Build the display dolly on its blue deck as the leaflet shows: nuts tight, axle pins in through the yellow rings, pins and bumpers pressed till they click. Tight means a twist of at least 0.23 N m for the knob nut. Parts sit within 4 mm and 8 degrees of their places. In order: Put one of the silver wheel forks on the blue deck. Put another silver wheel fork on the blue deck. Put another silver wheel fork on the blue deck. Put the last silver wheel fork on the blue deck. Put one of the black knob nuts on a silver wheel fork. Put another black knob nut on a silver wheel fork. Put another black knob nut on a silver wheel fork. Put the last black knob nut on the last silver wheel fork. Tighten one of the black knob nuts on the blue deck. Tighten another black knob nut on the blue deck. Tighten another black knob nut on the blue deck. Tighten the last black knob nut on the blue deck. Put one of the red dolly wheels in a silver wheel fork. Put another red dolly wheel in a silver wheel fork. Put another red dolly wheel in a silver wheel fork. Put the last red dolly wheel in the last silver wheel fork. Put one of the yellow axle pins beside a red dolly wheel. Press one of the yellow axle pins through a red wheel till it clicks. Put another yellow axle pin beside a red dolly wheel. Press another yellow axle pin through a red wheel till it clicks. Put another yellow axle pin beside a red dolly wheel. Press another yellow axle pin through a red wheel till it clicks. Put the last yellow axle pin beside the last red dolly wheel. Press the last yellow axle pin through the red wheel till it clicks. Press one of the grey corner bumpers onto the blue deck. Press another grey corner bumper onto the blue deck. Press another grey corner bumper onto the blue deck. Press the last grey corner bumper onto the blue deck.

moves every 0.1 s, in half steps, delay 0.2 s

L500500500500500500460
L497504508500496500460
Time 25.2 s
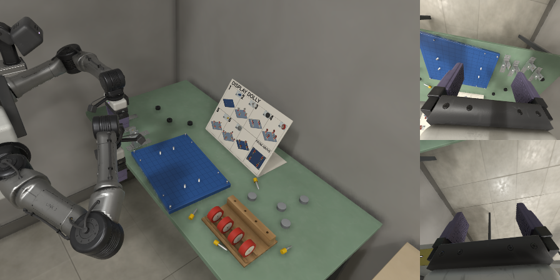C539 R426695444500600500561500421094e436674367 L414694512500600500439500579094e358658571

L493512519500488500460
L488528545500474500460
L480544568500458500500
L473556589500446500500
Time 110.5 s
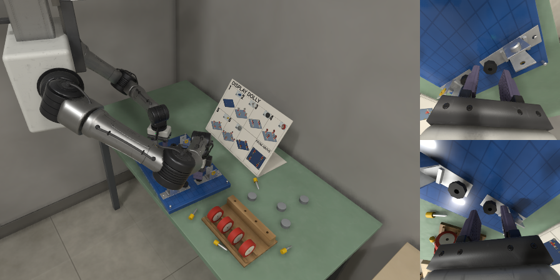C539 R498745492501600500523500597040e478666420 L452745534500600500403500523040e402699599

R502522500 L500522500
R500516500500500500460 L500516500500500498460
L500510500
R500502500
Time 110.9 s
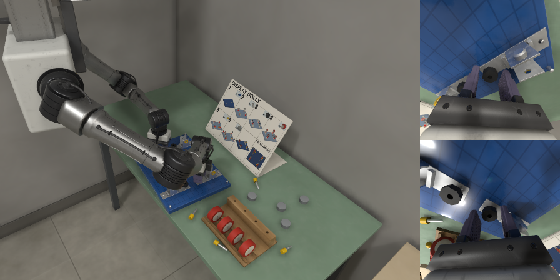C539 R499751492500600500524500597040e478668422 L451751533500600500403500523040e401701597

hold
hold
hold
hold
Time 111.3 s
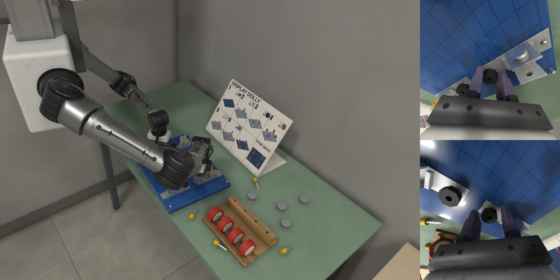C539 R498751492500600500524500597040e478668422 L451752533500600500403500523027e401701597

hold
hold
hold
R500500500500508500500 L500500500500508500500
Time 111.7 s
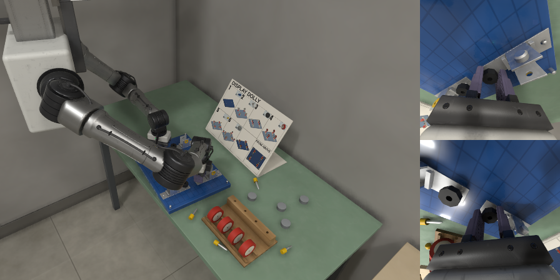C539 R498751492500600500524500597027e478668422 L451752533500600500403500523027e401701597

R500502500500544500500 L500500500500546500500
R500504500500582500500 L500502500500588500500e530466518
R500504500500600500500 L500502500500608500500
R500504502500606500500 L500504500500612500500
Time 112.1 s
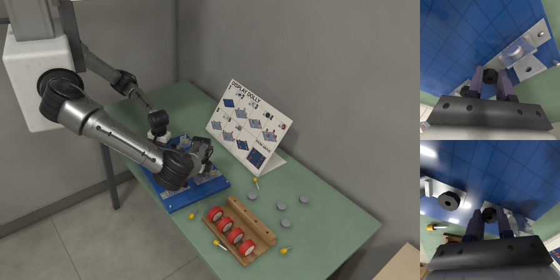C539 R498751492500600500545500589027e478669422 L451752533500600500411500545027e402700598

R500504502500606500500 L500502498500612500500e534460515
R500504502500606500500 L500502498500612500500
R502504502500606500500e492516499 L500502498500612500500
R502504502500604500500 L500502498500612500500
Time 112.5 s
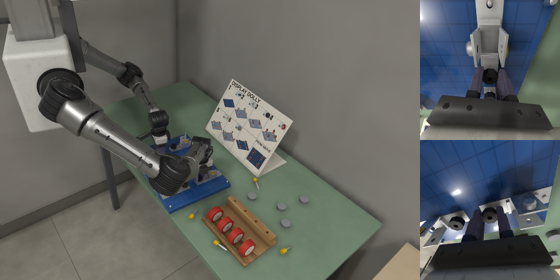C539 R498751492500600500595500532027e475673420 L451752533500600500473500596027e409691602

R502504502500606500500 L500502498500612500500e534458503
R502504502500606500500 L500502498500612500500
R502504502500606500500 L500504498500612500500
R504504503500606500500 L500504498500612500500
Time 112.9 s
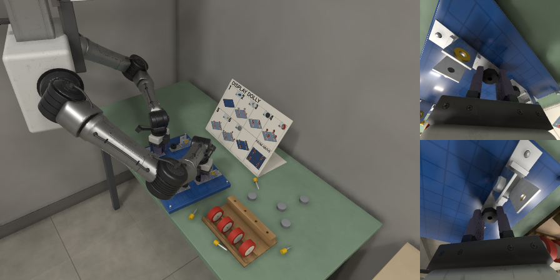C539 R498751492500600500590500456027e473677419 L451752534500600500553500585027e416683604

R504504503500606500500 L500504498500614500500e531460492
R504504501500606498500 L500504498500612500500
R504504501500606498500e488518502 L500504498500612500500
R504504501500606500500 L500504498500612500500
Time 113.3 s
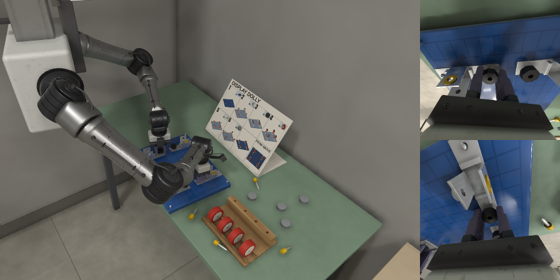C539 R498751492499600500533500406027e470682419 L451752534500600500599500517027e422674603

R504504501500606500500 L498504498500612500500
R504504501498606500500 L498502498500612500500
R504504499498606500500 L498504498500614500500e527462482
R504504499500606500500 L498504498500614500500
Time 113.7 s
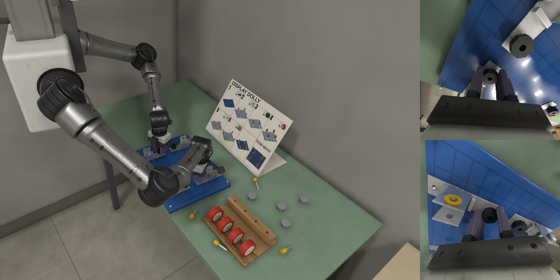C539 R498752492499600500457500410027e466686419 L452752534500600500579500439027e428666601

R502504498500606498500e483522504 L498504498500612500500
R502504498498606500500 L498504498500612500500
R502504498500606500500 L498504498500612500500e507490493
R502504498500598500500 L498504500500604500500e498504502
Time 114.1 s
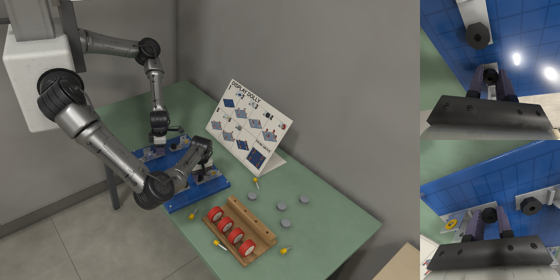C539 R498752492499600501406500467027e462691420 L452752534500600500506500400027e433658597

R502504498498562500500 L498502500500566500500
hold
R500504498500504500500
L498502500500500500500
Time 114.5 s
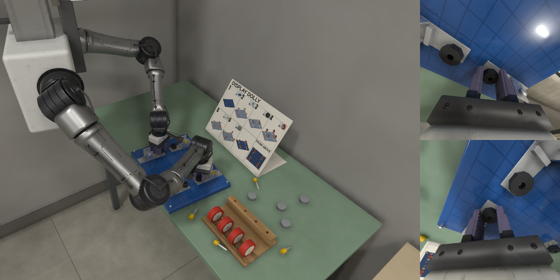C539 R498752492500600501402499522027e458696421 L452752533500600500449500414027e434657596

R500504498498500500510 L498502500500500500510
R500504498500500500509 L498502500500500500509
hold
hold
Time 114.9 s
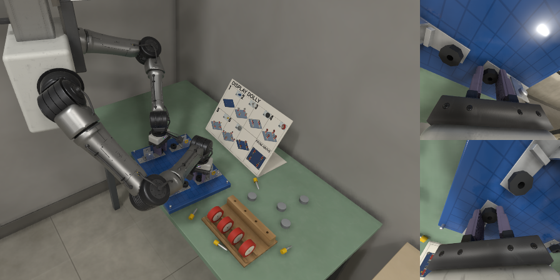C539 R498752492500600500403500523027e458696421 L452752533500600500448500414027e434656596

R500500500498492500500 L500502500500492500500
R502500500500452500500 L502500500500452500500
R500500500500410500500 L502498498500410500500
R500498500500392500500e525470491 L500500500500390500500
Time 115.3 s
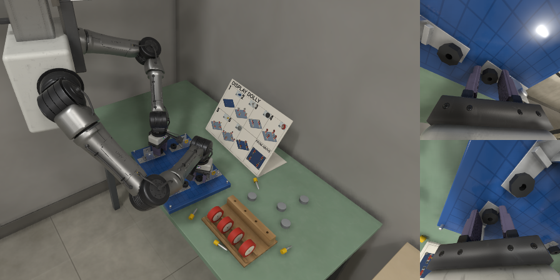C539 R498752492500600500401500516036e458696421 L451752533500600500454500411036e434657596

R500498500500388500500 L500500500500388500500
R500498500500386500500 L500500500500386498500
R500500500500386500500 L500500500500386500500
R500500500500386500500e521470497 L498500500500386500500
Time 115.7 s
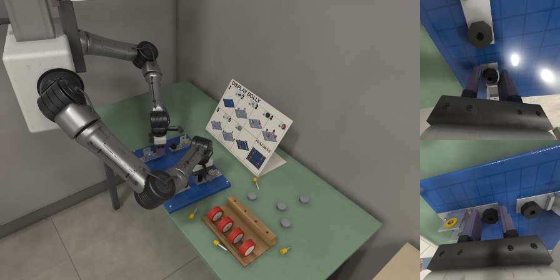C539 R498752492500600500420500441036e463691420 L452752533500600500532500405036e429664600

R500500500500386500500 L500500500500386500500
R500498498500388502500 L502500498500388500500
R500500500500388502500 L500500500500388500500
R500500500500388500500 L500500500500388500500e475536503
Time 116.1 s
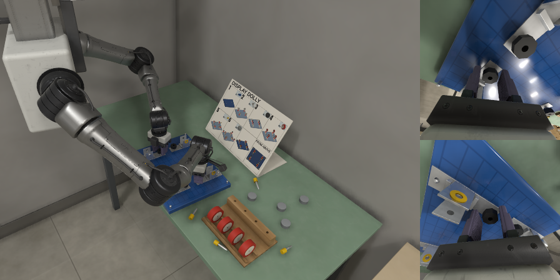C539 R498752492500600500492500400036e467685419 L452752533500600500592500461036e424672603

R500500500500386500500 L500500500500386500500
R500498500500386500500e520472503 L500500500500386500500
R500498500500386500500 L498500500500386500500
R500500500500386500500 L500500500502386500500
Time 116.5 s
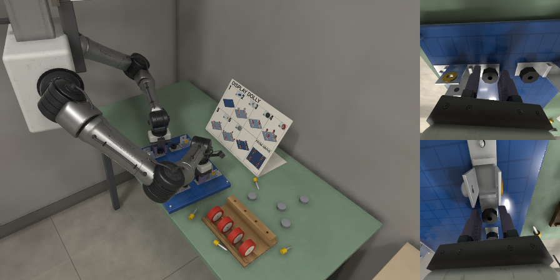C539 R498752492500600500569500427036e470681419 L452752533500600500590500543036e418681604

R500500500500386502500 L500502500500388500500e471536492
R500500500500388500500 L500502500500388500500
R502500500500388500500 L502500500500388500500
R500500500500386500500 L500500500500386500500
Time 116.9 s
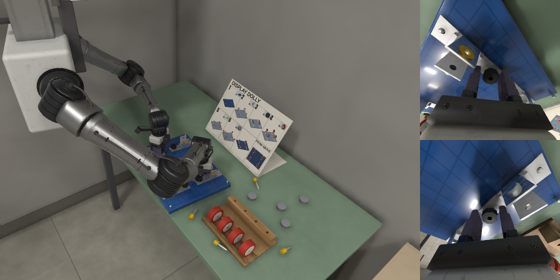C539 R498751492500600500600500503036e474675420 L451752533500600500528500596036e411689603

R500500500500388500500e515478506 L498500500500386500500e468538483
R500500500500388500500 L500500500500388500500
R500500500500386500500 L502500500500388500500
R498500500500386500500 L500502498500386500500
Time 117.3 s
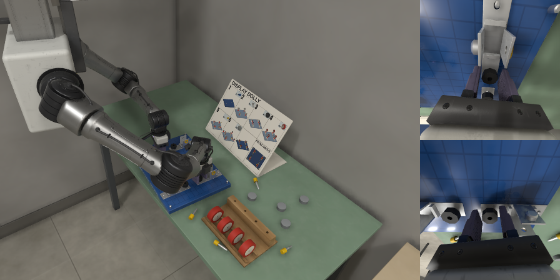C539 R498752492500600500564500577036e476671421 L451752533500600500446500584036e404698599

R500500500500386500500 L498502498502386500500e466538469
R500500500500386500500 L498500500502386500500
R502498500500396500500e511478508 L502500502500396498500
R500500500500434500500 L500500500500434498500
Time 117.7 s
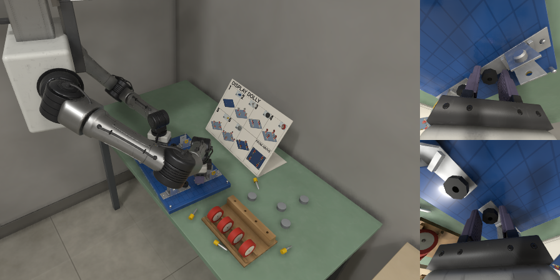C539 R498752492500600500474500597036e479666423 L452752533500600500400500505036e394708591

R500500500500474500500 L500500500500476500500
L500500500
hold
R500500500500502500464 L500500500500500500464
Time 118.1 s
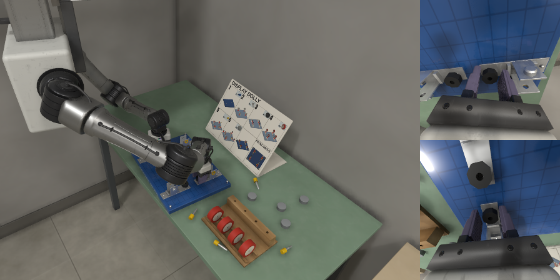C539 R498752492500600500447500585036e480664423 L451752533500600500403500475036e391711588

L500500500
hold
hold
hold
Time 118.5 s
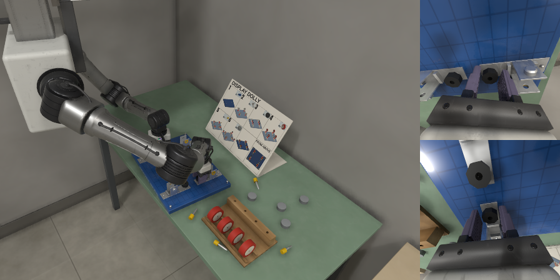C539 R498752492500600500447500585036e480664423 L451752533500600500403500475034e391711588

hold
R500500500500508500500 L500500500500508500500
R500500500500546500500 L500500498500548500500
R500500500500588500500 L500500498500590500500e533468535
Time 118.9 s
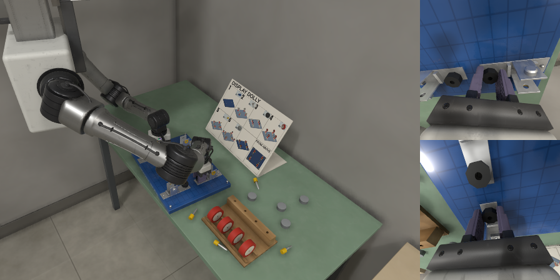C539 R498752492500600500448500585027e480664423 L451752533500600500403500476027e391711588

R500500500500608500500 L500500498500608500500
R500500500500612500500 L500500498500612500500
R500500500500614500500e491516495 L500500498500614500500e536460531
R500500500500614500500 L500500498500614500500
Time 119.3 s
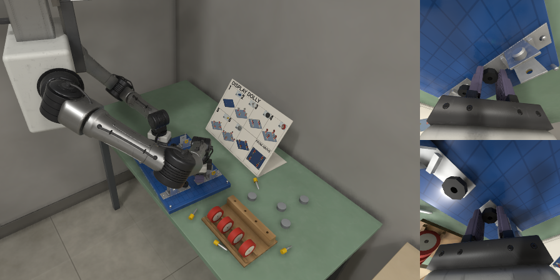C539 R498752492500600500509500600027e478667422 L451752533500600500408500539027e396706594

R500500500500614500500 L500500498500614500500
R500500500500614500500 L500500498500612500500e535458521
R500500500500612500500 L500500498500612500500
R500500502500612500500 L500500498500614500500
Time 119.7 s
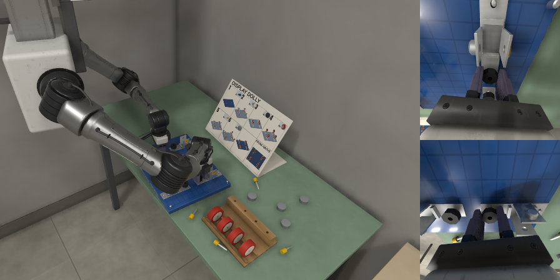C539 R498752492500600500581500559027e476671421 L451752533500600500469500595027e404698599

R502500502500614500500e490516499 L500500498500614500500e533458513
R502500502500614500500 L500500498498612500500
R502500500500612500500 L500500498500612500500
R502500500500612500500 L500500498500612500500
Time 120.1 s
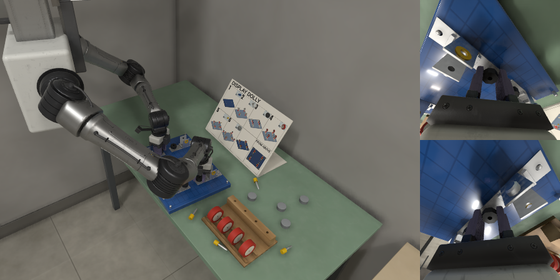C539 R498752492500600499598500479027e474676420 L452752534500600500550500586027e412689603

R502500500500614500500 L500500498500612500500e532458502
R502500500500614500500 L500500498500614500500
R502500500500614500500e488518500 L500500498500614500500
R502500500500614500500 L500500498500614500500
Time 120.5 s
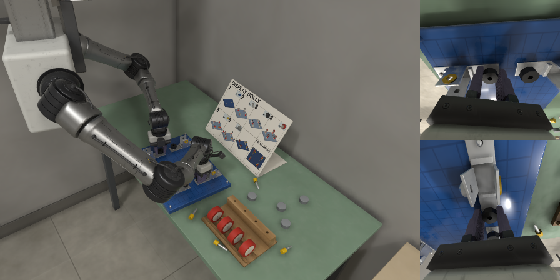C539 R498752492499600500549500413027e470680419 L452752534500600500598500521027e418680603

R502500500500614500500 L500500498500614500500
R502500500500612500500 L498500498500612500500
R502500500498612500500 L498500498500612500500e528460490
R502500500498612500500e483522504 L498500498500612500500
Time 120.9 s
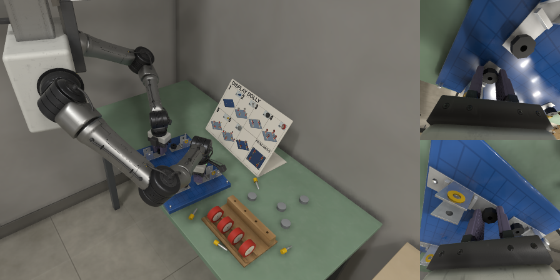C539 R498752492499600500458500409027e466687419 L452752534500600500574500432027e425670602

R502500498500612500500 L500500498500614500500
R502500498500614500500 L500500498500614500500
R502500498500614500500e479526507 L498500498500612500500
R502500498500606500500 L498500500500604500500
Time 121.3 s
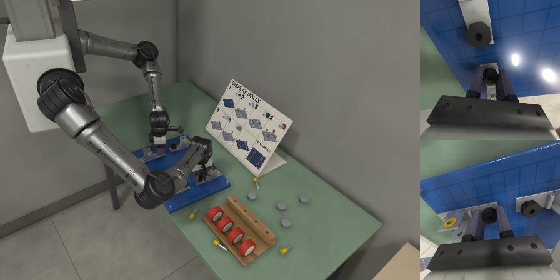C539 R498752492500600500408500461027e463691420 L452752533500600500509500400027e430663600

R502500498500566500500 L500500500500566500500
L500500500500524500500
hold
R500500498500500500500
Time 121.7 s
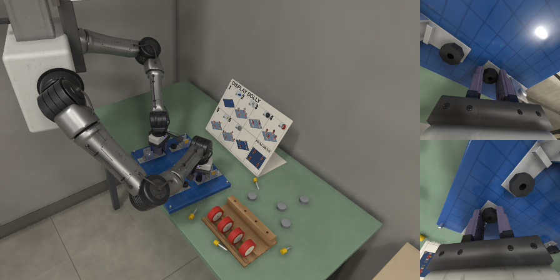C539 R498752492500600501402500521027e458696421 L452752533500600500450500413027e433657597

hold
hold
R500500498500500500510 L500500500500500500510
R500500498500500500509 L500500500500500500509
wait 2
R500500500500498500500
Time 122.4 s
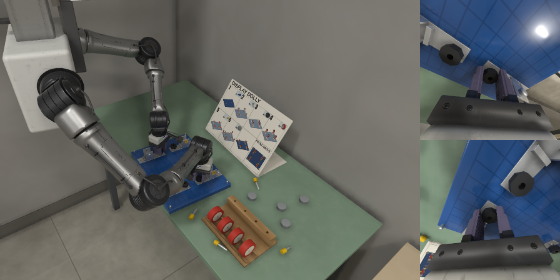C539 R498752492500600501402500522028e458696421 L452752533500600500450500413027e433657597

hold
R500500500500492500500 L500500500500492500500
R500500500500452500500 L500500498500452500500
R500500502500410500500 L500500498500410500500
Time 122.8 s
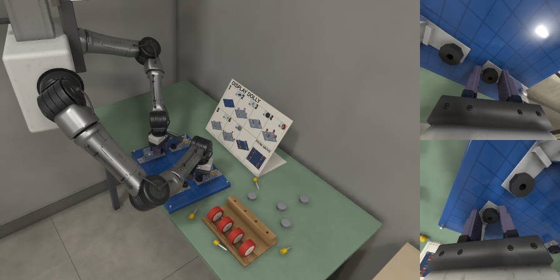C539 R498752492500600501402500521036e458696421 L451752534500600500450500413036e433657597

R500500500500392500500e527470494 L500500500500392500500e480532515
R500500500500386500500 L500500502500388500500
R500500498500386500500 L500500500500386500500
R500500500500386500500 L498502500500386500500
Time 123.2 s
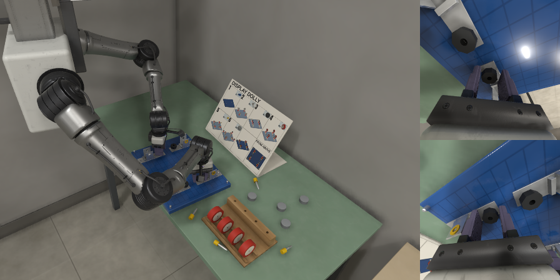C539 R498752492500600500406500467036e462692420 L451752533500600500502500400036e430662599

R498500500500388500500e522472499 L498502500500386500500e477534509
R500500500500388500500 L500500500500386500500
R502500500500386500500 L502498498500386500500
R500500500500386500500 L500500500500386500500
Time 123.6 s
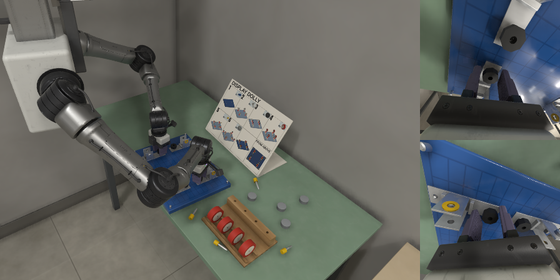C539 R498752492500600500462500407036e466686419 L451752533500600500576500436036e425670602

R498500500500386502500 L498502500500388500500
R500498500500386500500e520472503 L500502500500386500500e473536502
R502500500500388500500 L502500500500386500500
R502500500500386500500 L502500500500388500500
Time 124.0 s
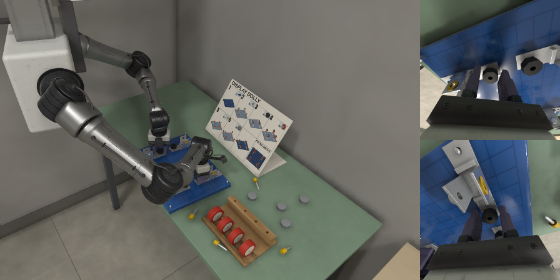C539 R498752492500600500545500410036e470681419 L451752533500600500599500515036e419679603

R498500500500386500500 L498500500500388500500
R498500500500388500500 L498500500500388500500e471538494
R500500500500386500500 L500500500500386500500
R502498500500386500500e515476506 L502500500500386500500
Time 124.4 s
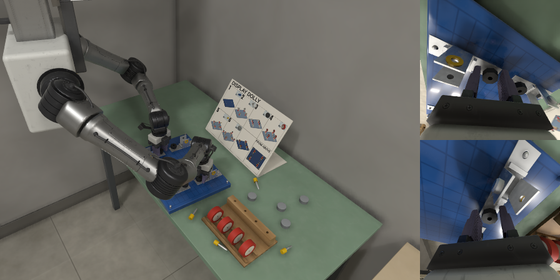C539 R498752492500600500596500474036e473676420 L451752533500600500555500584036e413687603

R500498500500388500500 L500502500500386500500
R500500500500388500500 L500502500500386500500
R500502500500386500500 L498500500500388500500e467536479
R500500500500386500500 L498500500500388500500
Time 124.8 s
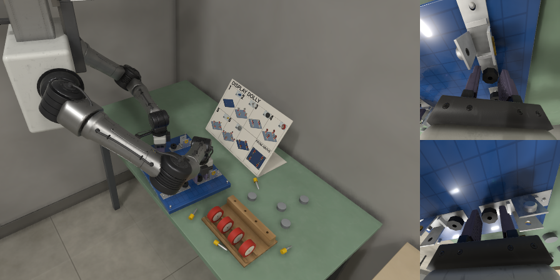C539 R498752492500600500584500555036e476672421 L452752533500600500473500596036e405696600

R500500500500388500500 L502500498500388500500
R500500500500386500500e513478508 L500502498502386500500e466538469
R500500500500386500500 L498500498502388500500
R502498500500394500500 L500500502500394500500
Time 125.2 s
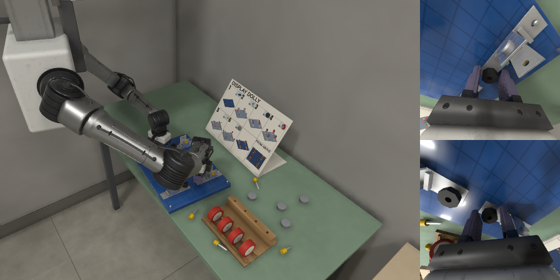C539 R498752492500600500515500599036e478668422 L452752533500600499410500544036e397704595

R500500500500434500500 L500500500500434498500
R498500500500476500500 L500500500502476498500
hold
hold
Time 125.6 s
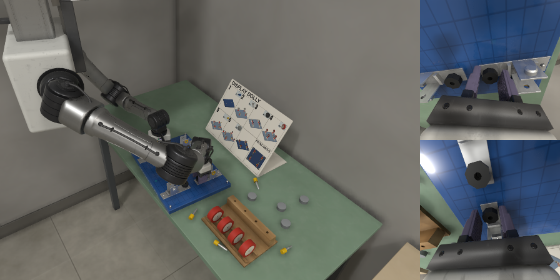C539 R498752492500600500447500585036e480665424 L451752533500600500403500475036e391711588

R500500500500500500464 L500500500500500500464
hold
hold
hold
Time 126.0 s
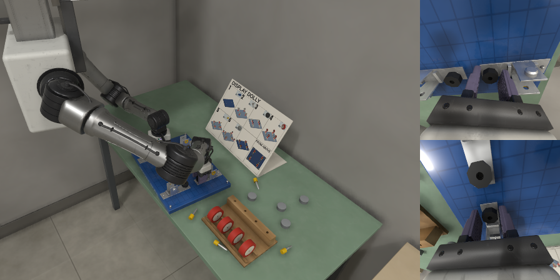C539 R498752492500600500445500584036e480665424 L452752533500600501404501474036e391711588

hold
hold
R500500500500508500500 L500500500500508500500
R500500500500548500500 L500500498500548500500e519482523
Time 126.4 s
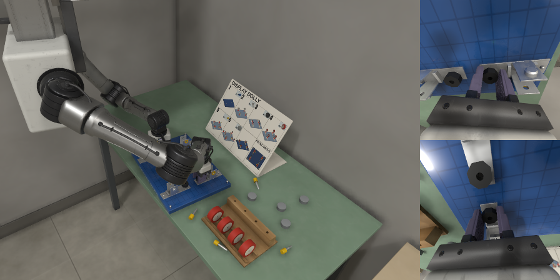C539 R498752492500600500445500584027e480665424 L452752533500600501404500473027e391711588

R500500500500590500500 L500500498500590500500
R500500500500610500500e493514495 L500500498500610500500
R500500500500614500500 L500500498500614500500
R500500500500614500500 L500500498500614500500e538458532
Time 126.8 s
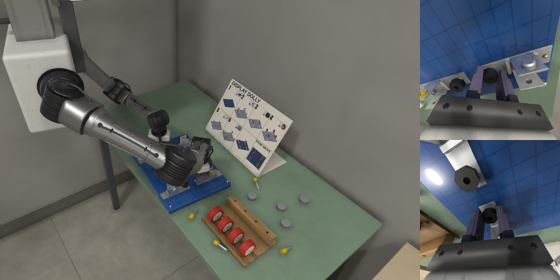C539 R498752492500600500477500597027e479666423 L452752533500600500400500507027e394708592

R500500500500614500500 L500500498500614500500
R500500500500612500500 L500500498500614502500
R500500500500614500500 L500500498500614500500
R500500500500614500500e490518497 L500500498500612500500e536458517
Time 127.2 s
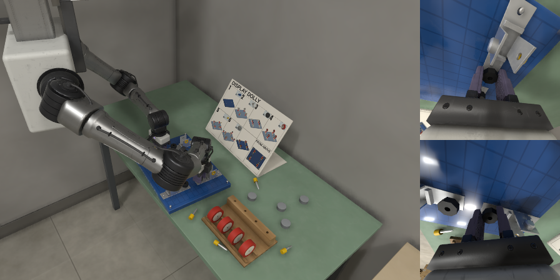C539 R498752492500600500557500582027e477670421 L452752533501600500440500580027e402699599

R502500500500612500500 L500500498500612500500
R502500500500614500500 L500500498500614500500
R502500500500614500500 L500500498500614500500
R502500500500614500500 L500500498500614500500e534456505
